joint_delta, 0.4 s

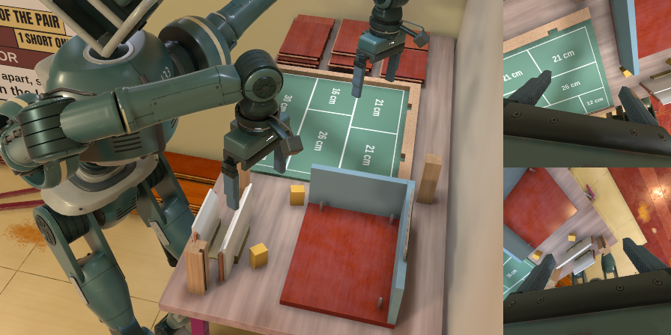R joints 130 15 -105 75 -52 97 -123, 463 -52 327, 0 0 -100, 0 -100 0, 110. L joints -14 117 24 94 122 -94 8, 399 425 266, 1 -9 -100, -11 -99 9, 110. Torso joints 341. Base. Camera 958 -643 1012, -50 58 -65, 76 65 0

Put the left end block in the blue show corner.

R500500500499500501500500 L630421384528513492365500 B500500500
